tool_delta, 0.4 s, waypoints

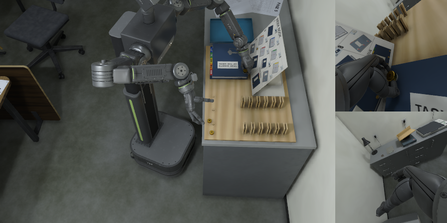R 70 1108 751, 83 53 -19, -44 41 -80, 81, tips 13 -10 103, 18 89 104, 3 90 105, -11 90 102, -24 88 86. L 361 1579 1362, 1 100 -1, -47 2 88, 15, tips 14 -20 91, 15 -58 92, 6 -37 56, -9 -35 49, -18 -33 44. Base. Camera 1624, -7 82 57, 100 8 0

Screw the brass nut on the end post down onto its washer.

R500500500 L500500499500500501493t501495500i500505500m500500505r500501506l500500506 B500500500
